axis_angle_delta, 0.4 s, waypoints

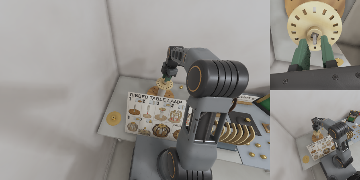R 539 51 236, 0 0 -100, -91 -41 0, 23. Base. Camera 14 179 737, 61 10 -79, 17 -99 0

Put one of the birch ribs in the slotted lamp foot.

position: -4.5 -3.6 5.4; rotation: 0.64 0.37 0.68 12.6; gripper: 1.4
base: 0.0 0.0 0.0
